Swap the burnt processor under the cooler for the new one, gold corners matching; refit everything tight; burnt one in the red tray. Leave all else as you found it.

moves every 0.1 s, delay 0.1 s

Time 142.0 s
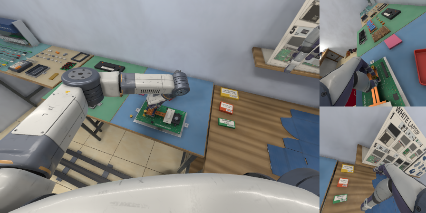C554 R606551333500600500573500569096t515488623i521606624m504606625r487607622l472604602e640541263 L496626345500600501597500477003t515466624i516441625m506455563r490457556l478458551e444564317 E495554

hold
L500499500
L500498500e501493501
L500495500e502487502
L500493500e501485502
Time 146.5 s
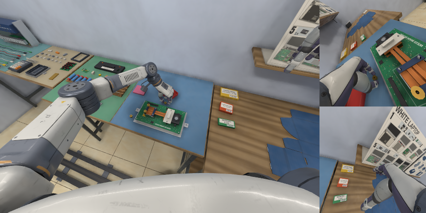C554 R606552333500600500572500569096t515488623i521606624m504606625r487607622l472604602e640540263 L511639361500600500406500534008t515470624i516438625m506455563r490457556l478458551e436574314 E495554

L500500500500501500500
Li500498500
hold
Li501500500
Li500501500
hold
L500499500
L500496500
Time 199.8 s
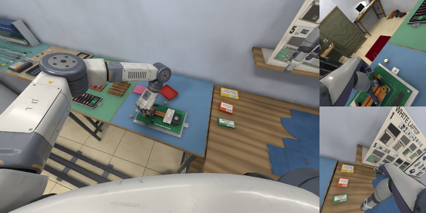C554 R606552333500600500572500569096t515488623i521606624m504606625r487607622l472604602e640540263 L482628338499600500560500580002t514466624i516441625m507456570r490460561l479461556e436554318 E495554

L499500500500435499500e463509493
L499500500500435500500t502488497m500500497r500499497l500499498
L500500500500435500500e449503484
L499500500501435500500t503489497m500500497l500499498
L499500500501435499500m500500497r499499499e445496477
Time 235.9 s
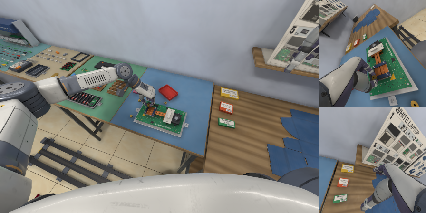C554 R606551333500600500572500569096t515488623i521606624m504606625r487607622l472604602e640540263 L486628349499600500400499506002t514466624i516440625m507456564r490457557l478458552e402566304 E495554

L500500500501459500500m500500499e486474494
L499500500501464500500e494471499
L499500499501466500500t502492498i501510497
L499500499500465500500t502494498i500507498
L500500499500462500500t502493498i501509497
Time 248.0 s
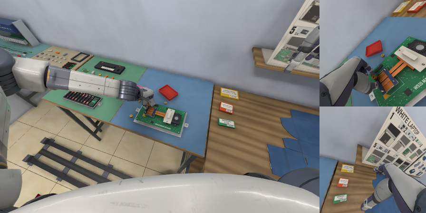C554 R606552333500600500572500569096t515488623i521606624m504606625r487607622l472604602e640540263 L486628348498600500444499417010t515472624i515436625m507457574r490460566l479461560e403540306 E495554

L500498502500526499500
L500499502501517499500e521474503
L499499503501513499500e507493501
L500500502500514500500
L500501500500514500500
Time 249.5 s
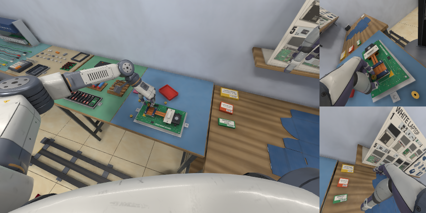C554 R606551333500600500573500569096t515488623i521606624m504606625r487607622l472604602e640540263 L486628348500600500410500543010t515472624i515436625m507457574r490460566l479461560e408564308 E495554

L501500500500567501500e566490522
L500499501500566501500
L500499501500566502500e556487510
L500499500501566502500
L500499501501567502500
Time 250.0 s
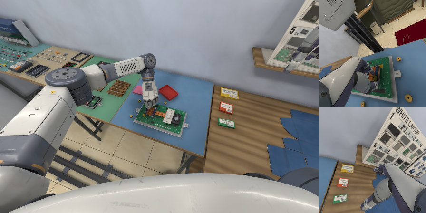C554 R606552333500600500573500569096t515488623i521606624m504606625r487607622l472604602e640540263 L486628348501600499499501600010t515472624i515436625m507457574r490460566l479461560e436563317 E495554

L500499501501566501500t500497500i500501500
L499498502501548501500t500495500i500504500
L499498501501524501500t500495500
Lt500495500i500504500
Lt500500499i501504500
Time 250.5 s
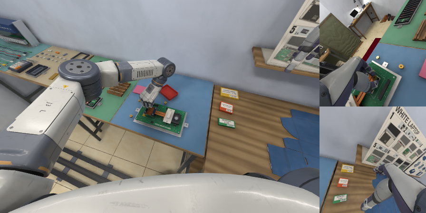C554 R606551333500600500573500569096t515488623i521606624m504606625r487607622l472604602e640540263 L486627348500600500576500565005t515468625i515439625m507457574r490460566l479461560e445558318 E495554

Lt500501499i501504500
Lt500495499i500503499
Lt501490498i501506498m500500498r500500498l500499498
Lm500500497r500500497l501500497
L500500501500482500500t501492498i501505498m500500497r500500497l501500497
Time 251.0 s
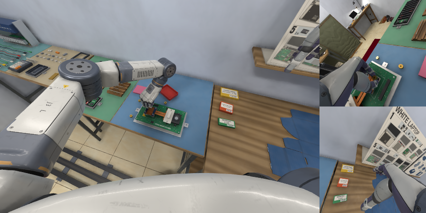C554 R606551333500600500572500569096t515488623i521606624m504606625r487607622l472604602e640540263 L486627348500600500577500564004t515468624i516441625m507457574r490460566l479461559e445558318 E495554

L500500500500458500500t500493498m500500497r500500497l500500498
L499501500500440500500m500500497r500500497l500500498
L499501500500435500500t501493498i500506498m500500497r500500497l500500498e474514497
L499500500500435500500t502492498i501507498m500500497l500499498
L499500500501435500500t503491498i501508498m500500497r500499498l500499498
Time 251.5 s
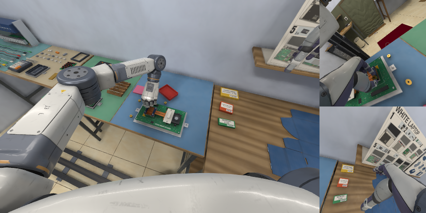C554 R606551333500600500572500569096t515488623i521606624m504606625r487607622l472604602e640540262 L486628348500600500518500598002t514466624i516441625m507456569r490460560l479461555e440564317 E495554

L499500500501434500500t503490497i501509497m500500497r500499498l500499498e441508487
L499500500501434499500t503489497i501510497m500500497l500499498
L499500500501434499500m500499498r499499498e436501477
L499500500501434499500m500499498l500499499
L499500500500440499500r500499499l500499499e451492476
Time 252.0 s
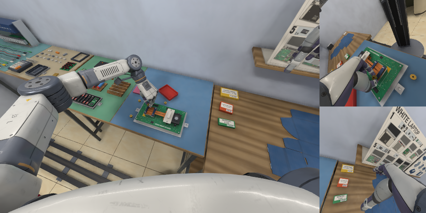C554 R606552333500600500572500569096t515488623i521606624m504606625r487607622l472604602e640540263 L486627349499600500420499560002t514465624i516440625m507456564r490459557l478459552e413567310 E495554

L500500500501448498500e462483481
L500500500501454499500t503490497i502511496r500499499
L500500499501459500500
L500500499501463500500e490473496
L500500499501466500500
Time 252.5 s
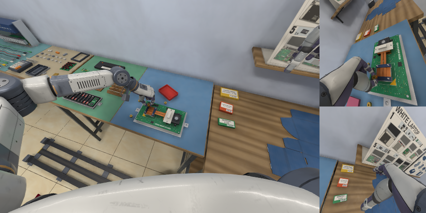C554 R606551333500600500573500569096t515488623i521606624m504606625r487607622l472604602e640540263 L486627349499600500403499476002t515465624i516440625m507455563r490458556l478458551e396559302 E495554

L500500499500467499500
L500501499499464499500
L500500500500461500500
L501500500500459500500e507515504
L501500500500452500500
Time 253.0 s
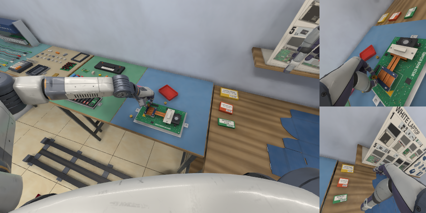C554 R606552333500600500572500569096t515488623i521606624m504606625r487607622l472604602e640540263 L486628348500600500433499426002t515465624i516440625m507455563r490457556l478458551e395557301 E495554

L500500500500444500500e530520516
L501500501501436501500
L501500501501433501500e552521523
L500500501500433501500
L500500500500434501500e556510518
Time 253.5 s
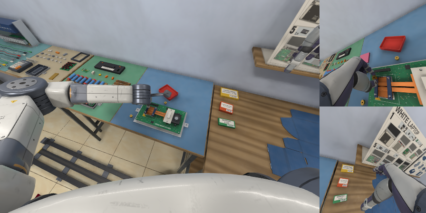C554 R606551333500600500573500569096t515488623i521606624m504606625r487607622l472604602e640540263 L486627349501600500522500402002t515466624i516441625m507455563r490457556l478458551e410566309 E495554

L500501499499434501500e557489519
L500500500499435501500e554470518
L500498500499449501500t504489497r500499500e540470512
L500496500500473501500e521477506
L500496500e509487503
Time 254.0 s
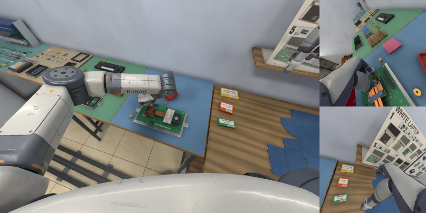C554 R605552333500600500572500569096t515488623i521606624m504606625r487607622l472604602e640540263 L486628349500600501595500470003t515466624i516441625m507455563r490457556l478458551e434562317 E495554

L500497500499498500500
hold
L500500500499500500500t500489496
hold
L500500500
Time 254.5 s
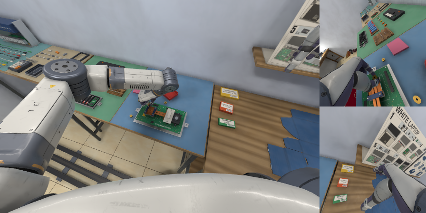C554 R606551333500600500573500569096t515488623i521606624m504606625r487607622l472604602e640540263 L486626349500600500597500478003t518466624i516441625m507455563r490457556l478458551e436558317 E495554

L500498500
L500496500e502490501
L500493500e502487501
L500492500e502486501
L501493499
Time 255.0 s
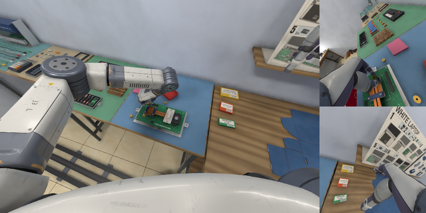C554 R606551333500600500572500569096t515488623i521606624m504606625r487607622l472604602e640540263 L486625349500600500597500477002t517466624i516441625m507455563r490457556l478458551e436555317 E495554

L500495500
L500497500
hold
hold
L498500502500507500500
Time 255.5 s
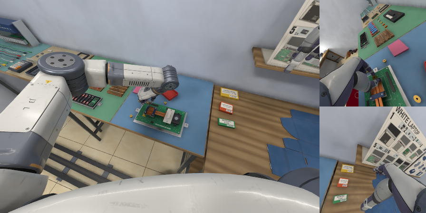C554 R606552333500600500572500569096t515488623i521606624m504606625r487607622l472604602e640540263 L486623349500600500597500477002t517466624i516441625m507455563r490457556l478458551e436553317 E495554

L496501504500516500500
L491501509500531500500
L487502513500544500500e466483494
L484503515500553500500e457478490
L484506516500557500500e452482486
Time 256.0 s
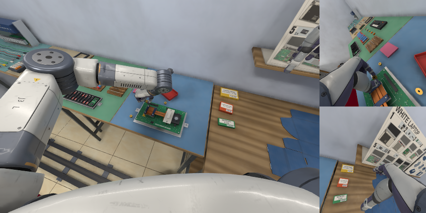C554 R606552333500600500572500569096t515488623i521606624m504606625r487607622l472604602e640540263 L483623352500600500583500444002t517466624i516441625m507455563r490457556l478458551e428549316 E495554

L484507516500558500500e447488481
L484508516500558499500e446492477
L483509516500558499500e452493476
L484509515500556499500t500489497e461493478
L487507513501545499500e477490485
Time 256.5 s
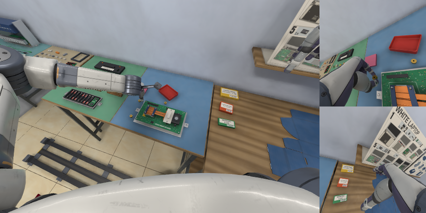C554 R606552333500600500572500569096t515488623i521606624m504606625r487607622l472604602e640540263 L475627359499600499500499400002t517466624i516441625m507455563r490457556l478458551e405543307 E495554

L490505510501533499500e490488492
L493503508500526499500e500487498
L494503507499524500500
L493503507500523500500
L494503508501521500500e502499501
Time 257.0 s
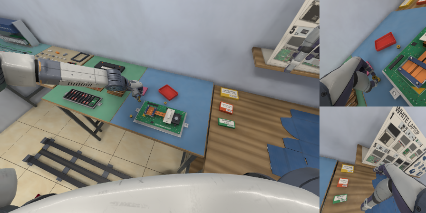C554 R606552333500600500572500569096t515488623i521606624m504606625r487607622l472604602e640540263 L470630364500600499443499418002t516466624i516441625m507455563r490457556l478458551e400537304 E495554

L495503507501519500500e489522497
L495503505500518500500e481536493
L494503504500518500500e482541492
Re500500500 L494503505500518500500e488540493
L495504505500518500500e493537494
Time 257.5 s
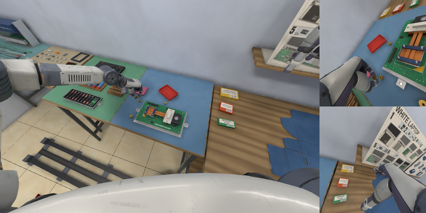C554 R606552333500600500572500569096t515488623i521606624m504606625r487607622l472604602e640540263 L468631367500600500420500440002t516466624i516441625m507455563r490457556l478458551e396546302 E495554

L493506507500523500500
L491510508500530500500
L493514507500527500500
L496516504500516500500
L499514502501506500500
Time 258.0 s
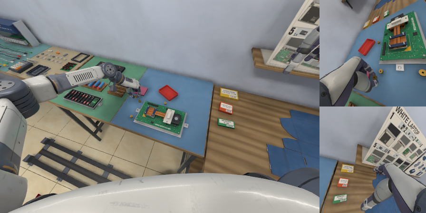C554 R606552333500600500572500569096t515488623i521606624m504606625r487607622l472604602e640540262 L464636370500600500403500476002t516466624i516441625m507455563r490457556l478458551e398564302 E495554

L500510500501502500500t501490497i501509497
L500505500t500496499i500504499
Lt500501500i500499500
Lt500503500i500498500
Lt500504500i500497500
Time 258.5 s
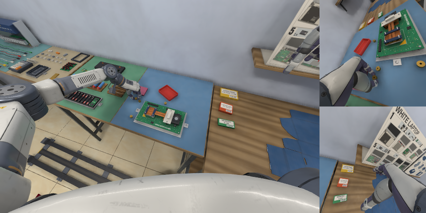C554 R606552333500600500572500569096t515488623i521606624m504606625r487607622l472604602e640540262 L464640371500600500402500482004t515467624i516440625m507455563r490457556l478458551e400567303 E495554

hold
Li500498500
hold
hold
Li500501500
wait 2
Re499504502 L500496500
L501492499500499500500
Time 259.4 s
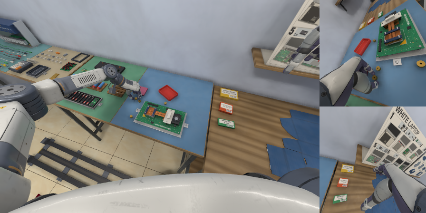C554 R606552333500600500572500569096t515488623i521606624m504606625r487607622l472604602e640540262 L464640371500600500402500482009t515470624i516437625m507455563r490457556l478458551e400567303 E495554

L503487497500496500500t500501500i500499500m500500502r500501502l500501501
L505483494500493500500t500506500i500493500m500501507r500502506l501502505
L507486490500489500500t500518500i500481500m499500505r500501504l500501503
L510490487500486500500t500524500i499476500m499500503r500503504l501501505
L511493485500483499500t500518500m500500505r500502504l501501504
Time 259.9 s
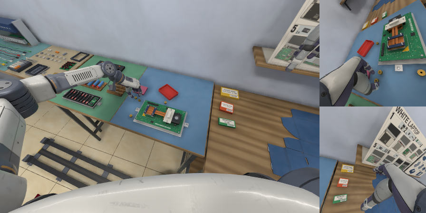C554 R606550333500600500573500569096t515488623i521606624m504606625r487607622l472604602e640539263 L466632369500600500404500473020t515478624i516429625m507456568r490458561l478460555e396561301 E495554

L512493484500483499500e491476496
L512493484500482499500m500500504l500500502
L512492484500482499500r500500502
L512491484500482499500l500500501
L512493483500483499500r500499501
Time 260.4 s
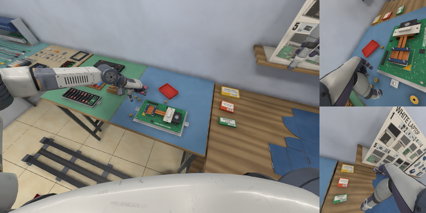C554 R605549333500600500572500569096t515488623i521606624m504606625r487607622l472604602e639538263 L471627361501600501415501447047t515496624i515411625m506456573r490460565l479461559e392548299 E495554

L513494483500483499500
L512494484500483500500
L512493485500482500500
L512493485500482499500
L512493485500482499500
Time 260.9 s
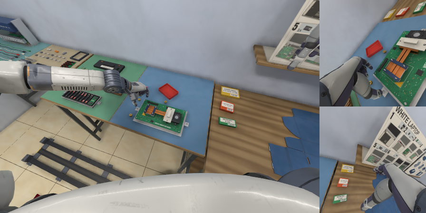C554 R606549333500600500572500569096t515488623i521606624m504606625r487607622l472604602e639539263 L477624353501600502434502425047t515496624i515411625m506456574r490460566l479461560e393542299 E495554

L512493485500482500500
L512493485501483500500
L511494486501484500500
L508496489501487500500
L506498493500491500500
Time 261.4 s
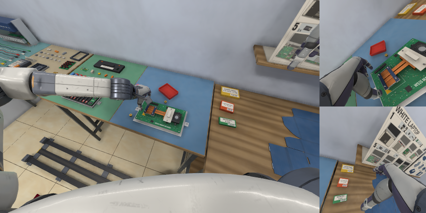C554 R606549333500600500572500569096t515488623i521606624m504606625r487607622l472604602e639539263 L483620346501600503459503409047t515496624i515411625m506456574r490460566l479461560e395547301 E495554

L503499497
hold
hold
hold
L499502500
L499506500500501500500
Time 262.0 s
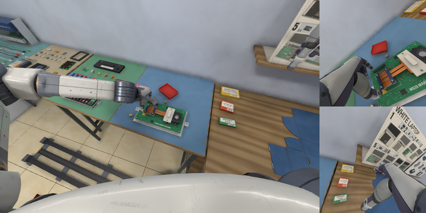C554 R606549333500600500572500569096t515488623i521606624m504606625r487607622l472604602e640539263 L485620344501600503466503406047t515496624i515411625m506456574r490460566l479461560e397548303 E495554

L499511499
L500515499500501499500
L500516499
L499515500500501500500
L500511500
